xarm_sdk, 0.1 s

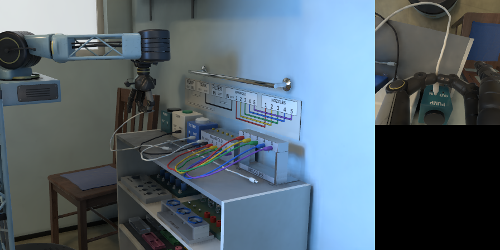R 632 133 121, 0 0 -100, -8 100 0, 0, tips 0 -12 160, 30 95 177, 0 8 162, -30 94 176. Camera -270 -1702 491, 52 83 -21, 85 -53 0
arm.set_servo_cartesian([631.9, 133.0, 120.7, -179.8, 0.0, -175.6])
arm.set_gripper_position(0)
arm.move_thumb(0.0, -12.3, 159.7)
arm.move_index(30.3, 94.6, 176.6)
arm.move_middle(0.0, 7.5, 161.5)
arm.move_ring(-30.3, 94.3, 176.0)

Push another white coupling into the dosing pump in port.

arm.set_servo_cartesian([659.0, 123.5, 76.0, -180.0, 0.1, -177.6])
arm.move_thumb(0.0, 8.7, 144.6)
arm.move_index(30.3, 93.7, 176.7)
arm.move_middle(0.0, -23.5, 136.5)
arm.move_ring(-30.3, 94.4, 175.9)
